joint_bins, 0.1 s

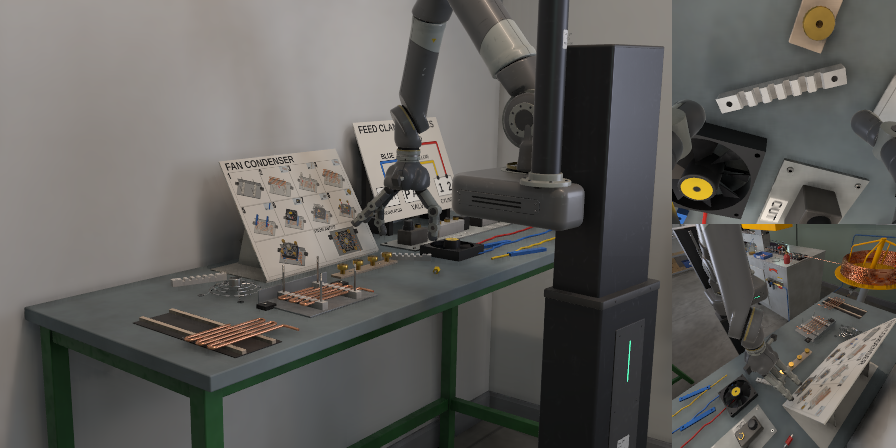R joints -5 30 -16 125 13 30 -58, 485 -71 77, 2 1 -100, 93 37 2, 110, tips 0 -71 176, 30 125 157, 0 62 178, -30 124 157. Torso joints 849. Base. Camera -866 1416 466, 72 -67 -18, -68 -73 0

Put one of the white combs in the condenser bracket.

124 129 125 128 130 129 137 156 128 130 128 128 128 128 128 125 128 128 128 128 128 128 128 128
